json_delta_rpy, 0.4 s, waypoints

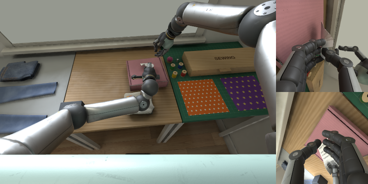R 771 -126 173, 27 30 -92, -61 -69 -40, 2, tips 0 -11 145, 23 9 147, 0 9 147, -23 10 147. L 655 -68 139, 90 -5 -43, 43 -2 90, 0, tips 0 6 144, 23 -1 144, 0 -7 147, -23 -1 144. Base. Head 0 57. Camera 126 -1 703, 54 0 -84, 0 -100 0

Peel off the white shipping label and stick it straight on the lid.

{"right": {"position": {"x": 0.2, "y": 0.6, "z": -0.1}, "thumb": {"thumb_x": 0.0, "thumb_y": -0.9, "thumb_z": 0.4}, "index": {"index_x": 0.0, "index_y": 0.0, "index_z": -0.8}, "middle": {"middle_x": 0.0, "middle_y": -0.1, "middle_z": 0.0}, "ring": {"ring_x": 0.0, "ring_y": -0.4, "ring_z": -0.8}}, "left": {"position": {"x": 12.6, "y": 5.4, "z": -7.5}, "rotation": {"roll": 0.0, "pitch": -0.3, "yaw": -0.1}, "thumb": {"thumb_x": 0.0, "thumb_y": -6.3, "thumb_z": -2.5}, "index": {"index_x": 0.0, "index_y": -1.2, "index_z": -0.6}, "middle": {"middle_x": 0.0, "middle_y": 14.8, "middle_z": -7.8}, "ring": {"ring_x": 0.0, "ring_y": 0.2, "ring_z": 0.0}}, "base": {"forward": 0.5, "left": 0.1, "turn_left": 0.0}}
